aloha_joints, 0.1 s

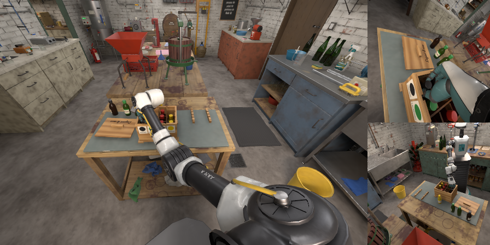R joints 51 0 64 11 -78 -12, 680 -197 141, -1 5 -100, 97 25 0, 11, tips 16 28 124, 16 63 126, 7 45 63, -10 43 56, -22 42 51. Torso joints 356. Base. Head -35 40. Camera 78 -51 664, 60 -43 -67, -57 -82 2
[0.893, 0.005, 1.125, 0.196, -1.366, -0.217, 0.11, 0.016, 0.028, 0.124, 0.016, 0.063, 0.126, 0.007, 0.045, 0.063, -0.010, 0.043, 0.056, -0.022, 0.042, 0.051, 0.356, 0.000, 0.000, 0.000, -0.603, 0.706]

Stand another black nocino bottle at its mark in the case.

[0.893, 0.005, 1.124, 0.195, -1.366, -0.217, 0.15, 0.016, 0.026, 0.124, 0.017, 0.065, 0.125, 0.007, 0.045, 0.063, -0.010, 0.042, 0.056, -0.022, 0.042, 0.050, 0.356, 0.000, 0.000, 0.000, -0.602, 0.706]
